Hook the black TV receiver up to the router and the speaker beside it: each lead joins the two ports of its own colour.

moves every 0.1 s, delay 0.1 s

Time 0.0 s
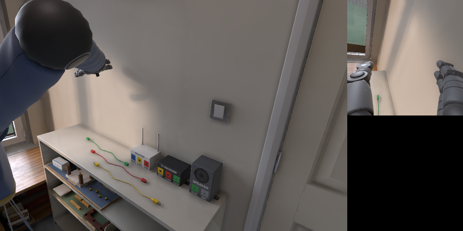C520 R394541531464523590585470542152t500408677i515590678m485590678e448499348

R498499500
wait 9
R498497500
R498493500e502498497
R498488500e502492498
R498484500e502487498
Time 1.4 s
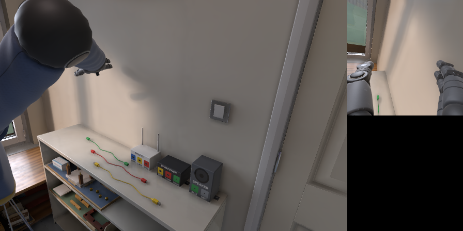C520 R394539531464523590585470542152t500408677i515590678m485590678e448498348

R498480500e502485497
R498475500e501483496
R498473500e501483496
R498476500e502483497
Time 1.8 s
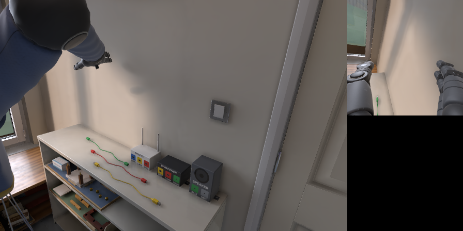C520 R394530531463523590585470542152t500408677i515590678m485590678e447490348

R498477500e502483497
R498479500e502483497
R498479500e502484497
R498479500e502484497
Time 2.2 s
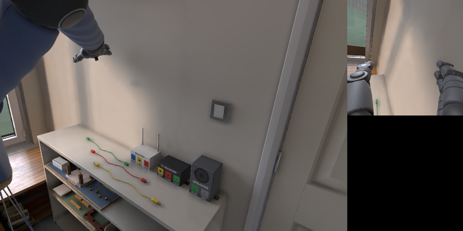C520 R394521531464523590585470542152t500408677i515590678m485590678e447481348

R498480500e502484497
R498480500e503484498
R498477500e502483497
R498477500e502483497
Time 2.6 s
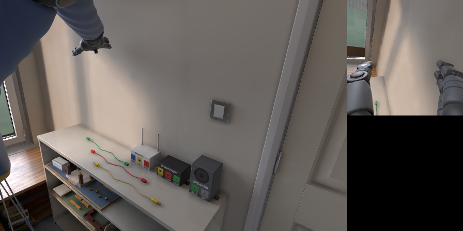C520 R394512531464523590585470542152t500408677i515590678m485590678e447473348

R498478500e502484497
R498480500e503484497
R498480500e503484497
R498479500e502483497
